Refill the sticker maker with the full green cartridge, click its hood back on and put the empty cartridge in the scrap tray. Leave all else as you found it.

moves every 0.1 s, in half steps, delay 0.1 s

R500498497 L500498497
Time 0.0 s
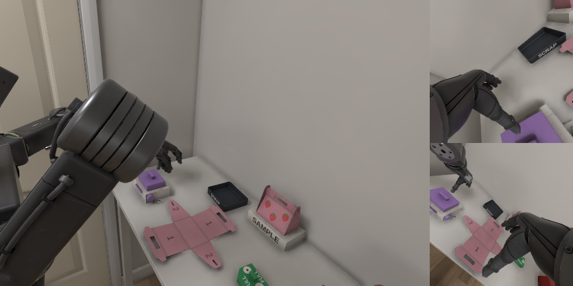C524 R463593401500600500577500564080t513490603i518589604m503590605r489590602l476588586e474529318 L465629475500600500423500436081t513510603i518411604m503410605r489410602l476412586e371589466

hold
Li501500500r500509501l500502501
Lm501500500r500536496l502520506
Li502500500m502500500r502554473l505545497
Lr502544457l506552473
Lr502520462l504533460
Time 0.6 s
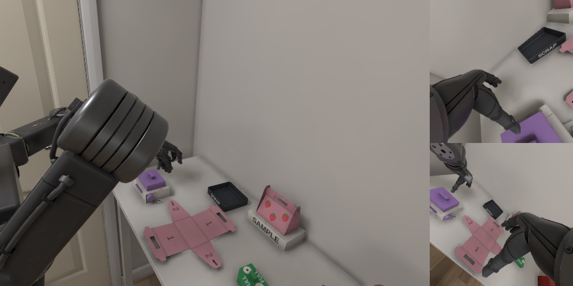C524 R463593401500600500577500564080t513490603i518589604m503590605r489590602l476588586e474529318 L465629475500600500423500436081t513510603i519411604m504410605r489447597l478434591e371589466

hold
Ll500500488
Lr500500498l501500498
Lr500500498l500500498
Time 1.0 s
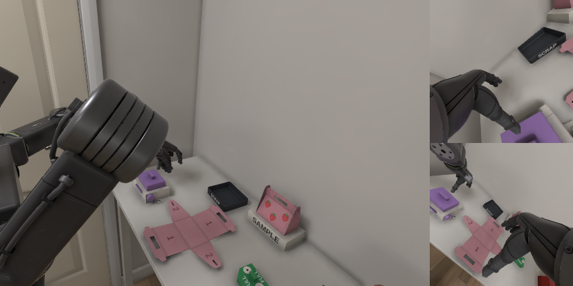C524 R463593401500600500577500564080t513490603i518589604m503590605r489590602l476588586e474529318 L465629475500600500423500436081t513511603i520411604m505410605r491467558l482468552e371589466

Ri501500500r500491501l500498501
Rm501500500r500464495l502480506 Lr500500498
Ri502500500m502500500r502446473l505455497
Rr502457456l506448473
Rr502480463l503468461
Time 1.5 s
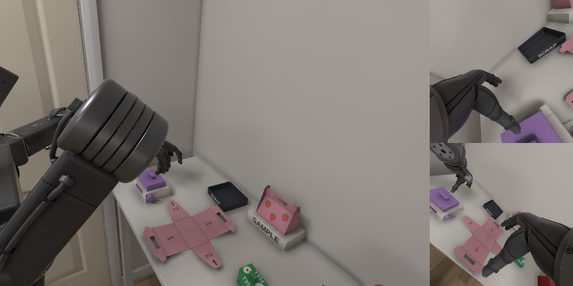C524 R463593401500600500577500564080t513490603i519589604m505590605r490543587l479554589e474529318 L465629475500600500423500436081t513511603i520411604m505410605r491467556l482468550e371589466

Rl501489471
Rl500500486
Rr500500496l501500495
L499496499
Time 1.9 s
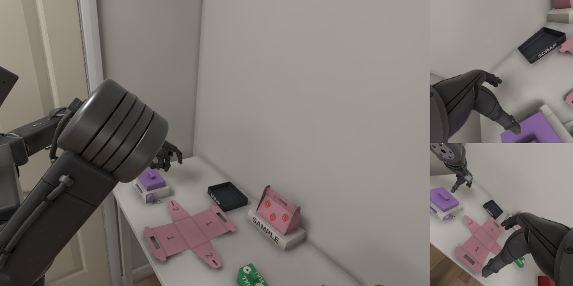C524 R463593401500600500577500564080t513489603i520589604m505590605r491533559l482532552e474529318 L465629475500600500423500436081t513511603i520411604m505410605r491467556l482468550e371589466

R499490496r500501497e501490501 L499488499e503490500
R499478496r500500499e501480501 L499476499e503478500
R499464499r500500499e501466501 L499464496e503466500
R499454499e501458501 L499454496e503458500
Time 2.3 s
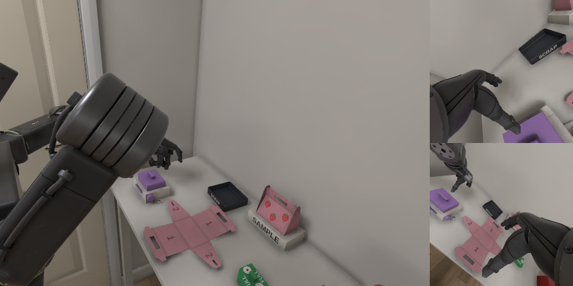C524 R463592401500600500577500564080t513489603i520589604m505590605r491534556l482532551e474527318 L465627476500600500423500436081t513511603i520411604m505410605r491467556l482468550e371587466

R500444497e501452501 L500444497e503452500
R499440496e501450499 L500438497e503446500
R500440497e501450499 L500440497e503448500
R500446497e501452501 L500446497e503450500
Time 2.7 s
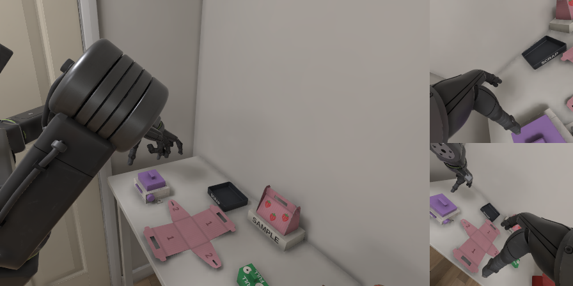C524 R463581401500600500577500564080t513489603i520589604m505590605r492534556l482532551e474518318 L465616475500600500423500436081t513511603i520411604m505410605r491467556l482468550e371578466

R500448497e501452501 L499448499e503452500
R497450497e501452501 L499448499e503450500
R497452497e501452501 L499450499e503452500
R499450496e501452501 L499450496e503452500
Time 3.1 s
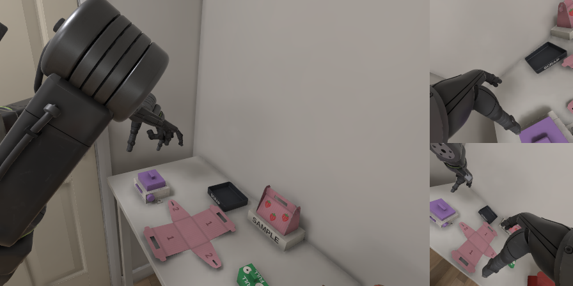C524 R463571401500600500577500564080t513489603i520589604m505590605r492534556l482532551e474509317 L465607475500600500423500436081t513511603i520411604m505410605r491467556l482468550e371569466

R500452497e501452501 L499452496e503452500
R500450497e501452501 L500450497e503452500
R500452497e503454503 L500452497e503452500
R500450497e501452501 L500450497e503452500
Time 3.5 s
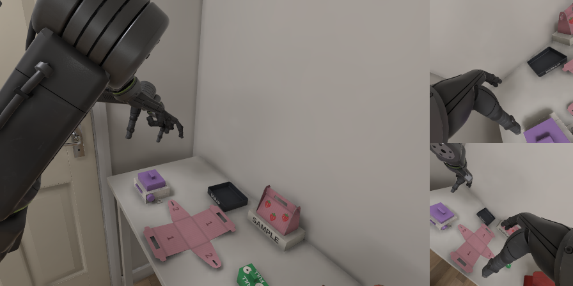C524 R463562401500600500577500564080t513489603i520589604m505590605r492534556l482532551e474500318 L465598475500600500423500436081t513511603i520411604m505410605r491467556l482468550e371560466

R500450497e501452501 L500448497e503452500
R499450496e501452501 L500448497e503452500
R497452497e503452503 L499450496e503452500
R497450497e503452503 L499450496e503452500
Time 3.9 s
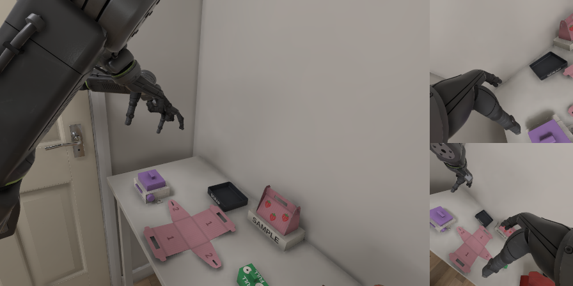C524 R463553401500600500577500564080t513489603i520589604m505590605r492534556l482532551e474491317 L465589475500600500423500436081t513511603i520411604m505410605r491467556l482468550e371551466

R500450497e503452503 L499450499e503452500
R500450497e501452501 L499448499e503450500
R500450497e501452501 L500450497e503452500
R499452496e500452503 L499452496e503452500
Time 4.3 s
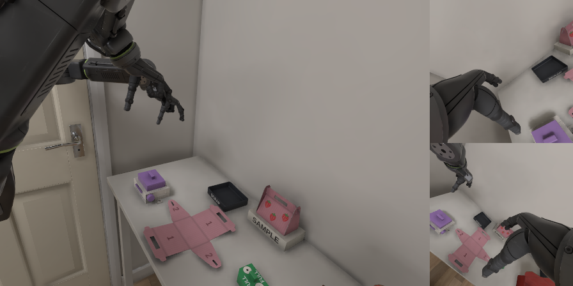C524 R463544401500600500577500564080t513489603i520589604m505590605r492534556l482532551e474482318 L465580475500600500423500436081t513511603i520411604m505410605r491467556l482468550e371542466

R499458496e501454504 L499458496e503454500
R499468496e503460506 L500466497e503462500
R500480497e503474506 L500478497e503476500
hold
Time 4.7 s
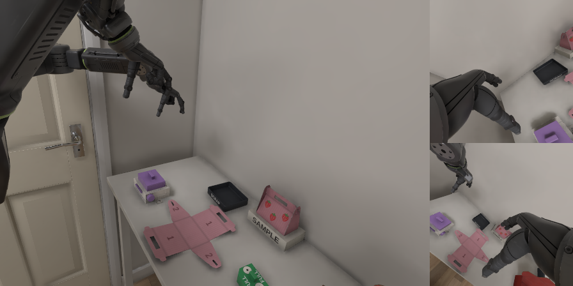C524 R463538401500600500577500564080t513489603i520589604m505590605r492534556l482532551e474473318 L465574475500600500423500436081t513511603i520411604m505410605r491467556l482468550e371533466

hold
hold
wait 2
L499498496
L503504491500502500500
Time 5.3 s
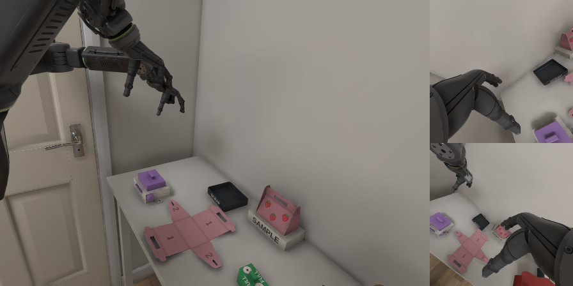C524 R463537401500600500577500564080t513489603i520589604m505590605r492534556l482532551e474472318 L465573475500600500423500436081t513511603i520411604m505410605r491467556l482468550e371532466

Re501502501 L511512483501508499500e513522498
L519524471501514499500e517538497
L527536460503520497500e523558494
L533546451504522496500e525578488
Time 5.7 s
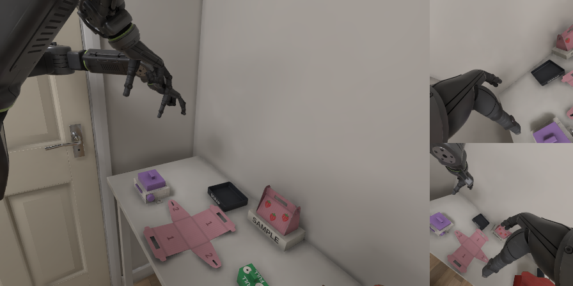C524 R463537401500600500577500564080t513489603i520589604m505590605r492534556l482532551e474472318 L467575473500600500420500440081t513511603i520411604m505410605r491467556l482468550e372535466

L533556446503524494500e524598481
L527564449501522493500e519614471
L517572453500518492500e509624462
L506578462498512490500e498630451
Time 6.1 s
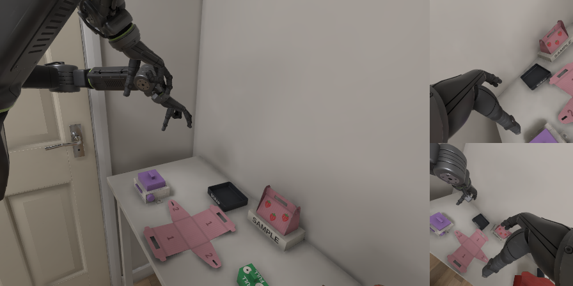C524 R463537401500600500577500564080t513489603i520589604m505590605r492534556l482532551e474472318 L473585464503600502412504452081t513511603i520411604m505410605r491467556l482468550e377552463

L490586476498506490500e486634439
L472592492498498493500e473630430
L453600508499492499500e462622422
L437602517497486503500e455606417
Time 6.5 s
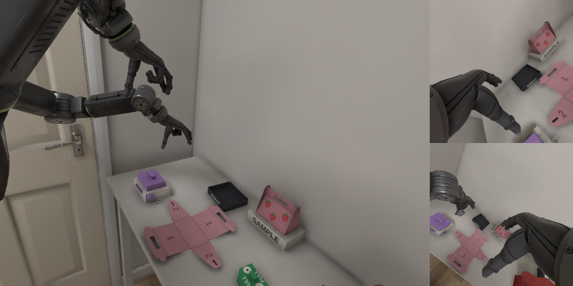C524 R463537401500600500577500564080t513489603i520589604m505590605r492534556l482532551e474472318 L473600460509600500410508457081t513511603i520411604m505410605r491467556l482468550e374575453

L423602523499482507500e450592419
L416596524502480510500e449574423
L416586521502482513500e455556432
L427568516500486511500e464540446
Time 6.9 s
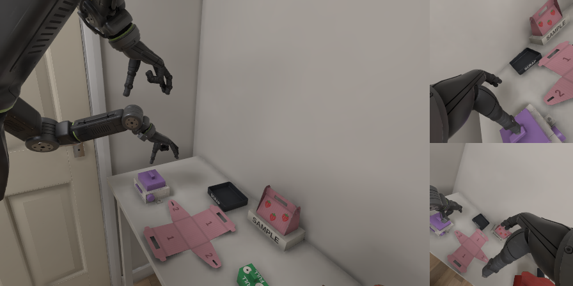C524 R463537401500600500577500564080t513489603i520589604m505590605r492534556l482532551e474472318 L460619464506600499415505448081t513511603i520411604m505410605r491467556l482468550e365593438

L446546510502490510500e475526462
L470524505
L489508500
hold
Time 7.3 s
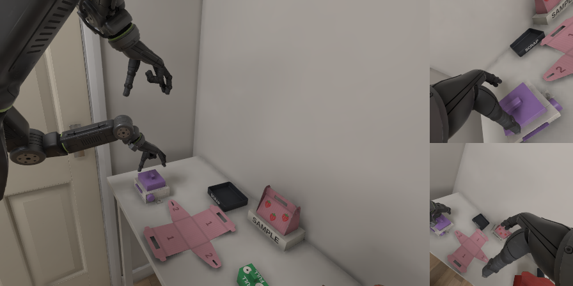C524 R463537401500600500577500564080t513489603i520589604m505590605r492534556l482532551e474472318 L449629466500600500418500442081t513511603i520411604m505410605r491467556l482468550e359599431

hold
hold
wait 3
L499496496
hold
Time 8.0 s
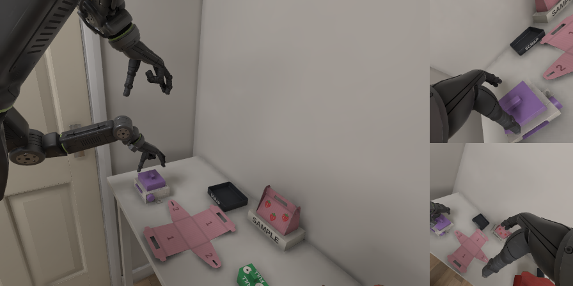C524 R463537401500600500577500564080t513489603i520589604m505590605r492534556l482532551e474472318 L449629466500600500419500442081t513511603i520411604m505410605r491467556l482468550e359599431

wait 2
R497500497
R494504497501500504500
R486512497500504514500
R474524498501508531500e519514507
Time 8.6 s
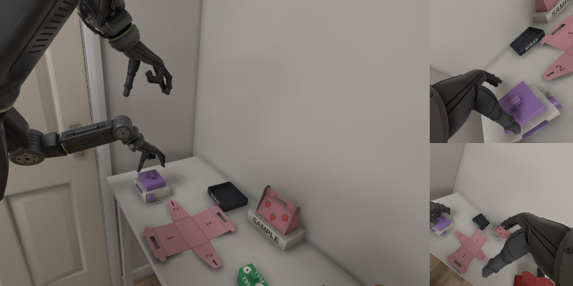C524 R463537401499600500577501564080t513489603i520589604m505590605r492534556l482532551e474472318 L449629466500600500419500442081t513511603i520411604m505410605r491467556l482468550e359599430

R458534501500512550500e526522508
R441540501499518568500e534530511
R425538506497528586500e544542512
R414528512498538603500e550552512
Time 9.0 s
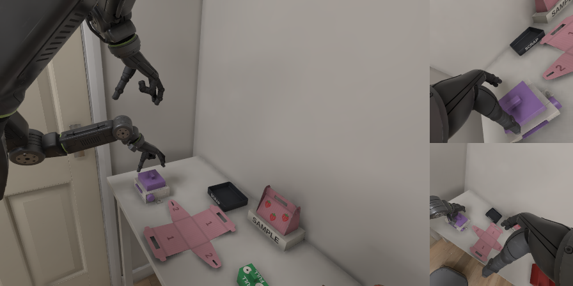C524 R455543401472596500578523558080t513489603i520589604m505590605r492534556l482532551e478476320 L449629466500600500419500442081t513511603i520411604m505410605r491467556l482468550e359599430

R410512522495548617500e555562512
R417492534493560629500e560572510
R439472552487574637500e561582509
R473458568480588645500e559592504
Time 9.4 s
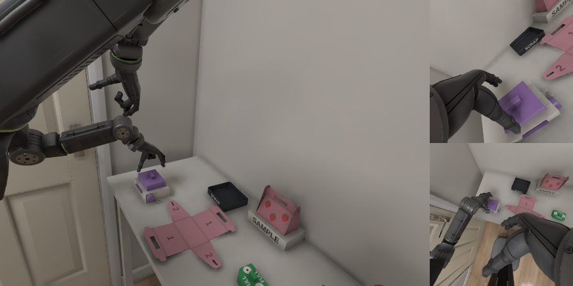C524 R437545405418556514557574536080t513489603i520589604m505590605r492534556l482532551e487485322 L449629466500600500419500442081t513511603i520411604m505410605r491467556l482468550e359599430

R517458583472600648500e558600500
R567474592462610649500e555606495
R614508590451616650500e548610491
R651554576439620647500e541612484
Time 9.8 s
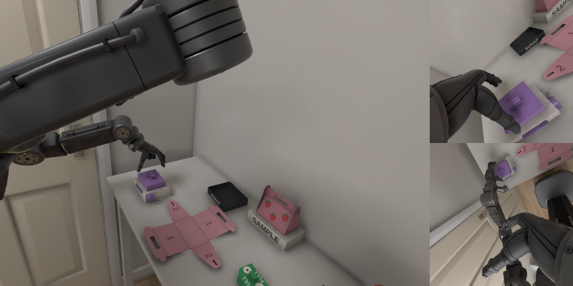C524 R437536422424484564484599506080t513489603i520589604m505590605r492534556l482532551e497502323 L449629466500600500419500442081t513511603i520411604m505410605r491467556l482468550e359599430

R671606550428620641500e532612481
R669656518418616637500
R650698480411610630500
R618722444408604622500e512598470
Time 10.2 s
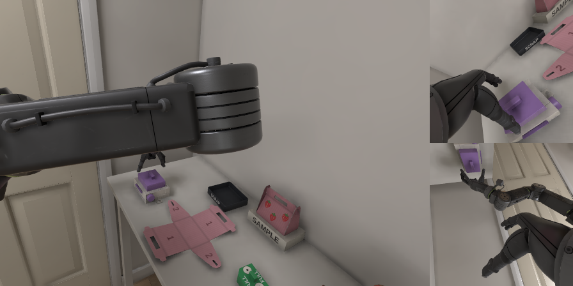C524 R465547434498483599421560509080t513489603i520589604m505590605r492534556l482532551e504521319 L449629466500600500419500442081t513511603i520411604m505410605r491467556l482468550e359599430

R579726412407594614500e505594466
R535716389407582605500e499588469
R500690378413572597500e497568469
R474660377421560585500e494558475
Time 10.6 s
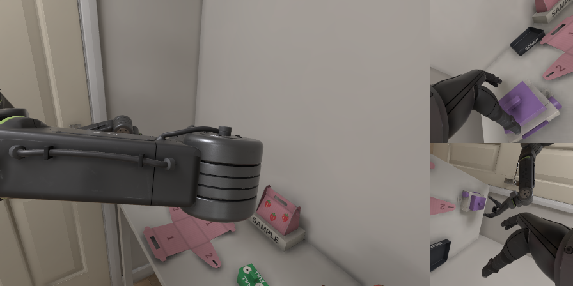C524 R487594421541564565414503551080t513489603i520589604m505590605r492534556l482532551e505539313 L449629466500600500419500442081t513511603i520411604m505410605r491467556l482468550e359599430

R460626389431548572500e494546475
R456594405442538561500e493542479
R457564423454528548500
R466540446468520533500
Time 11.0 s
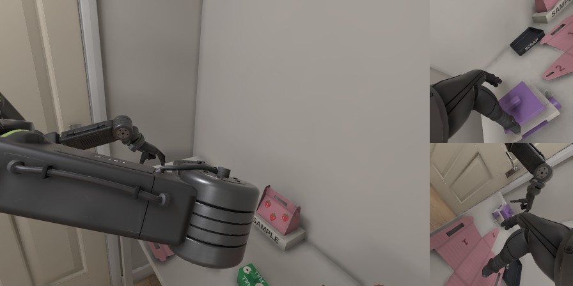C524 R481621398515598516437497578080t513489603i520589604m505590605r492534556l482532551e504548308 L449629466500600500419500442081t513511603i520411604m505410605r491467556l482468550e359599430

R480520466481510517500
R490508485490504507500
R496502496
hold
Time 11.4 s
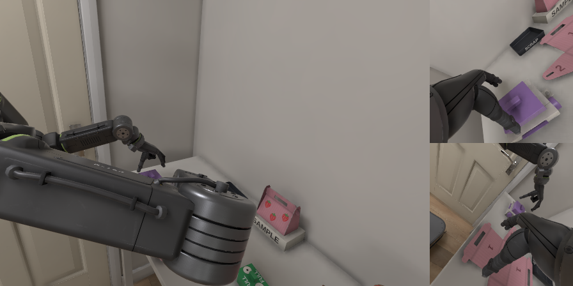C524 R476627390500600500444500583080t513489603i520589604m505590605r492534556l482532551e503551306 L449629466500600500419500442081t513511603i520411604m505410605r491467556l482468550e359599430

hold
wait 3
R499496499
R497496497
hold
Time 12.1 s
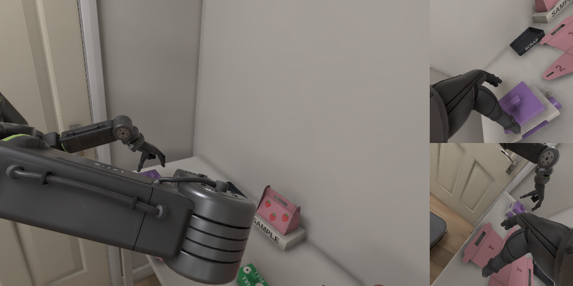C524 R476627390500600500444500583080t513489603i520589604m505590605r492534556l482532551e503551307 L449629466500600500419500442081t513511603i520411604m505410605r491467556l482468550e359599430

hold
hold
R501500501501492501500t500504501i500493501m500496500 L499520499
R506502503500482500500t500509501i500488501m500491500 L499542499499498499500
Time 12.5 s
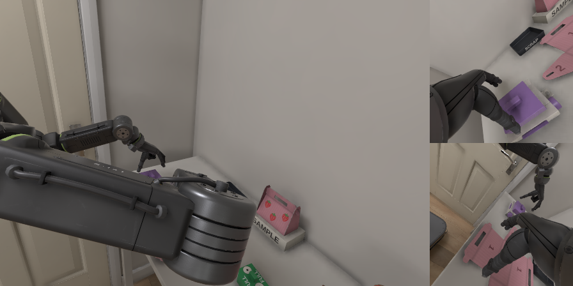C524 R476626390500600500444500583080t513489603i520589604m505590605r492534556l482532551e503551306 L449629466500600500419500442081t513511603i520411604m505410605r491467556l482468550e359599430

R513504504500470500500t500511501i500486501m500488500 L499552499
R516504504500462500500t500513500i500488500m500488500 L497550500t500497501i500505501m500503500
R519504507500458500500t500512500i500489500m500488500 L497544500t500495501i500508501m500505500
R519504507500458500500t500512500i500489500m500488500 L499540499m500505500
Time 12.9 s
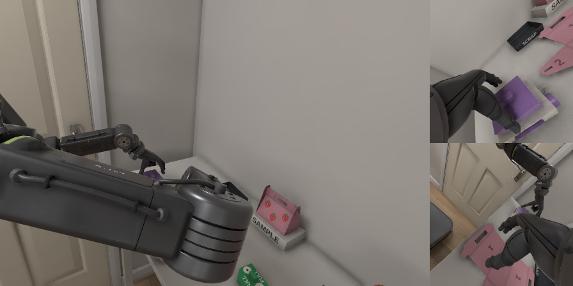C524 R479627391500600500429500571058t513503605i520572606m505576605r492534556l482532551e503553309 L449638466500600499419500441081t513509604i520414605m505412605r491467556l482468550e359600428

R518504504500458500500t500513500i500489500m500488500 L499526499t500495500i500505500m500505500
R518504504500456500500t500512500i500495500m500489500 Lt500494500i501500500m500505500
R519504507500456500500t500503500i500495500m500495500 Lt500499500i500499500m500505500
R519504507500456500500t500503500m500496500e492506548 Lm500505500
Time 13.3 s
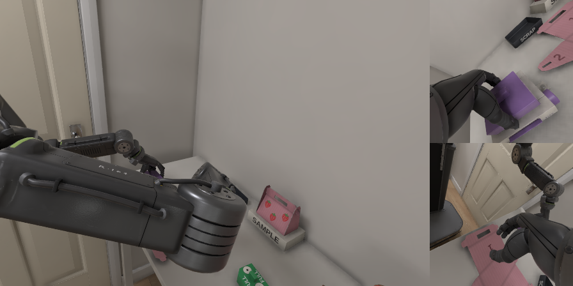C524 R482628392500600500415500552033t513516605i520561606m505563605r492534556l482532551e502556314 L449642466500600500419500441074t513505604i520419605m505418605r491467556l482468550e359601427

R519504507500456500500t500502499i500497499l500500499e491504550 Lt500489501i499505500m500504500r500500499
R519504507500458500500t501512497i499494498m500494498r500500498l500500498e490504551 Lt501472501i499513502m500510500r500500498l501500498
R517504505500458500500t500501500i500499500m500499500r500501500l500501500e488504553 Lt502458496i499520500m500518498r500500497
R517504505501460499500t500506499i500497500m500496499r500500499l500501499e488498553 Lt502456494i499521500m500520498l501500498
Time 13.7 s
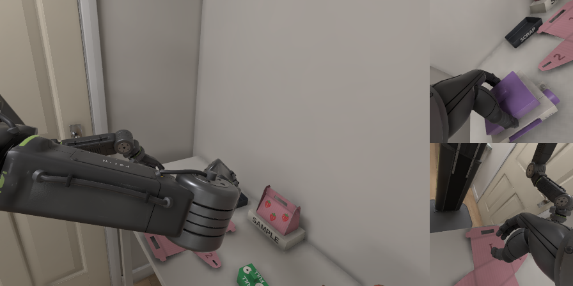C524 R486629394499600500403499523020t513524603i519556604m505557604r492534555l482532549e500557323 L449642466500600500419500441071t513503604i520419605m505419605r491466555l482468549e359601427

R514504505501466499500t499496501i501503501m500502501r500500501l500500501e490492548 Li499522500m500521498r500500498l501500498
R511502505500474500500e489494540 Lr500500498l501500498
R507500501499484499500e493494524 Lr500500498
Ri500501500 Lr500500498l500500498
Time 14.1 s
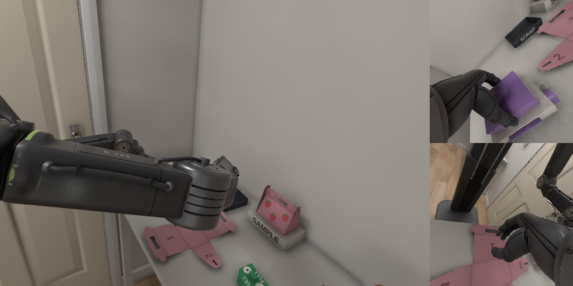C524 R488630395499600500400499504023t513522604i520557605m505558605r492534555l482533550e498556331 L449642466500600500419500441069t513501604i520420605m506419605r492467552l483468547e359601427

hold
Lr500500498l500500498
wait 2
Lr500499498l500499499
R500500500
hold
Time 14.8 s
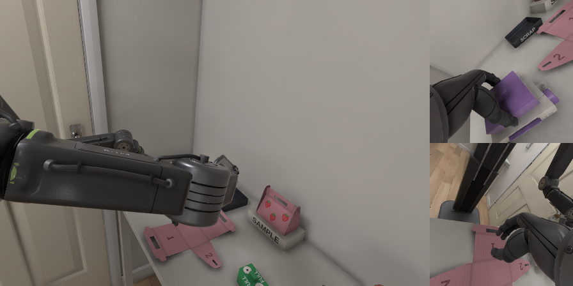C524 R489630395499600500400499501025t512520604i520558605m505558605r492534555l482533550e498556332 L449642466501600500419500441069t513501604i520420605m506419605r492466548l482467544e359601427

hold
R500500497
hold
hold
hold
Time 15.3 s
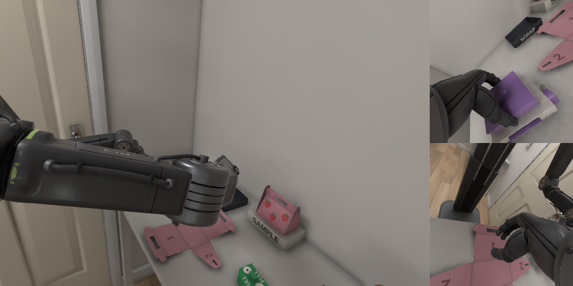C524 R489630395499600500400499501025t512520604i520558605m505558605r492534555l482533550e498556332 L449642466501600500419500441069t513501604i520420605m506419605r492466548l482467544e359601427

L499486499
L499472499
L499448499
L501438493501502499500
L511444471503512494500
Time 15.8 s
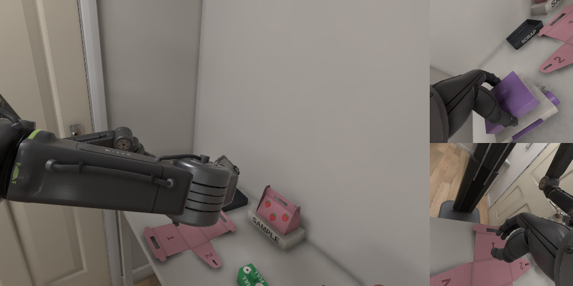C524 R489630395499600500400499501025t512520604i520558605m505558605r492534555l482533550e498556332 L449638466500600499419500441069t513501604i520419605m506419605r492466548l482467544e359600428

L520462447504522490500
L528480424504530484500
L535492412505534480500
L538496409505536480500
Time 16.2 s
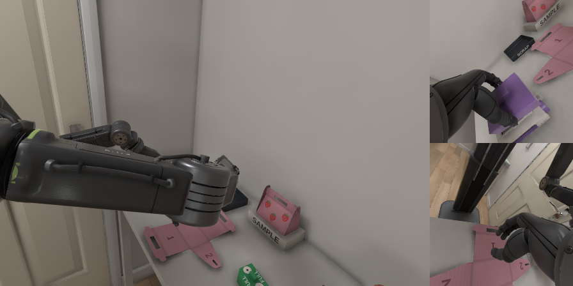C524 R489630395499600500400499501025t512520604i520558605m505558605r492534555l482533550e498556332 L452630459506600502413506451069t512501604i520419605m506419605r492466548l482467544e357600428

L538498406505538480500
L538498409507538479500
L538498409507538479500t504459494i499523500m498522497r500499499l500499499
L536498410505538480500
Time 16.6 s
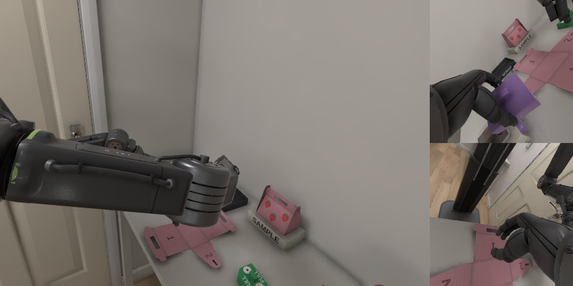C524 R489630395499600500400499501025t512520604i520558605m505558605r492534555l482533550e498556332 L460630442519598503406519473069t512501604i520419605m506419605r492466548l482467544e356602424

L535498412504536482500
L528498427502530483500
L523498444503522486500r499499500l500499500
L512498467503514491500
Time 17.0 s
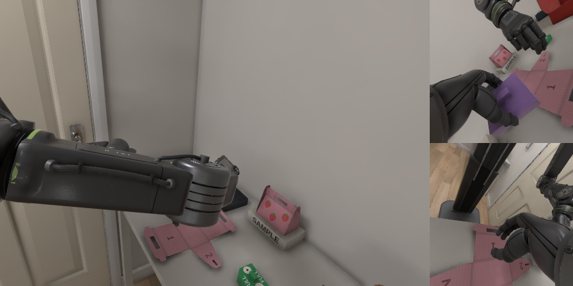C524 R489630395499600500400499501025t512520604i520558605m505558605r492534555l482533550e498556332 L467630427531595501405531495069t514501605i520419605m505420605r492465547l482466543e357603423

hold
hold
L497500500499500499500
Lt501458494m500521498
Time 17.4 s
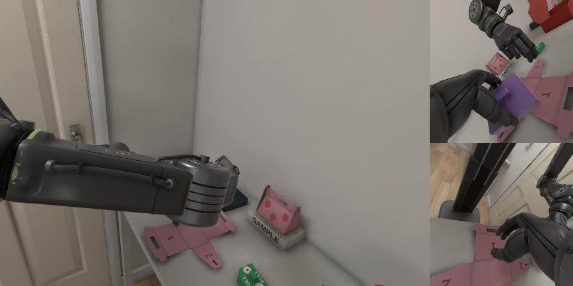C524 R489630395499600500400499501025t512520604i520558605m505558605r492534555l482533550e498556332 L469630422534594500406534501069t514501605i520419605m505420605r491464547l481465543e358603423

hold
B500500501
L499498499 B502500507
B505500518
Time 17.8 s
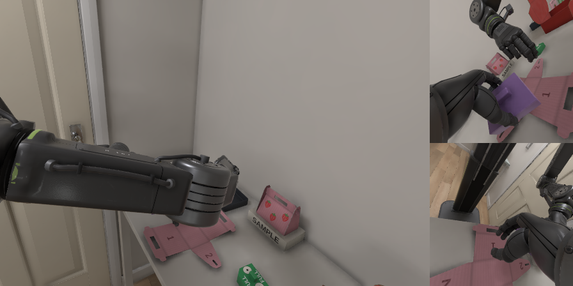C524 R489630395499600500400499501025t512520604i520558605m505558605r492534555l482533550e498556332 L469630423535594499406535501069t513501605i520420605m505419605r491464547l481465543e358603423

B508500531
B510500543
B513499554
B515499563
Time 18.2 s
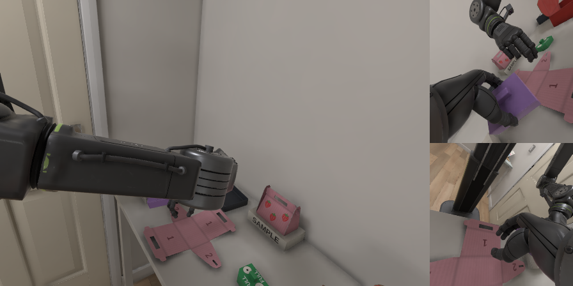C524 R486630406499600500400499492025t512520604i520558605m505558605r492534555l482533550e500556345 L464630432534594502406534493069t513501605i520420605m505419605r491464547l481465543e353603422

B517500569
B518501573
B518500574
B518500574
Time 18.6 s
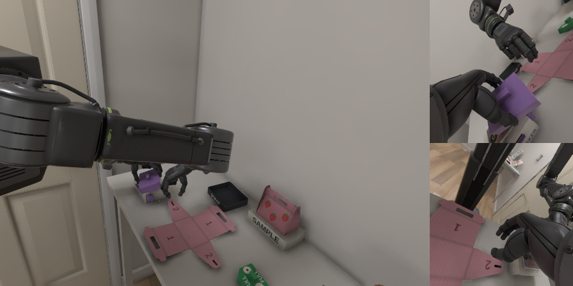C524 R476630431499600500404499472025t512520604i520558605m505558605r492534555l482533550e502556374 L448630452533594509410534473069t513501605i520420605m505419605r491464547l481465543e342603419

B518500571
B516500565
B514500558
B512500549
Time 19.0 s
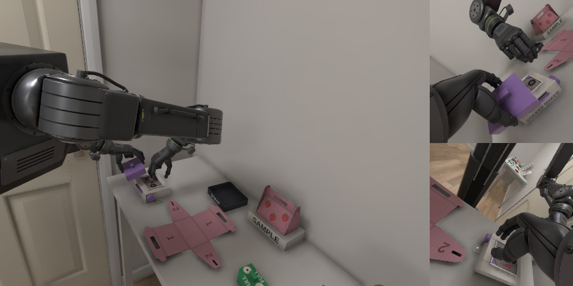C524 R461630452500600499411499454025t512520604i520558605m505558605r492534555l482533550e497556404 L430630467531594515417535456069t513501605i520420605m505419605r491464547l481465543e331603414

B509500537
B506500525
B503500512
hold
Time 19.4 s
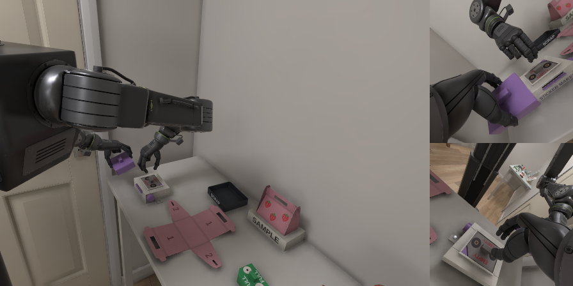C524 R447630466500600499419499442025t512520604i520558605m505558605r492534555l482533550e492556420 L415630476528594520424535445069t513501605i520420605m505419605r491464547l481465543e325603410

hold
B500500500
hold
hold
